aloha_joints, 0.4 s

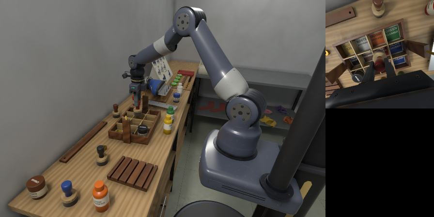R joints 18 50 69 0 60 -25, 575 -167 139, 0 0 -100, 12 -99 0, 28. Torso joints 544. Base. Camera 146 635 564, 29 -84 -45, -93 -35 5
[0.314, 0.881, 1.204, 0.001, 1.054, -0.432, 0.26, 0.544, 0.000, 0.000, 0.000]

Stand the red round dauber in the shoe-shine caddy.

[0.330, 0.889, 1.202, -0.003, 1.046, -0.446, 0.00, 0.544, 0.000, 0.000, 0.000]
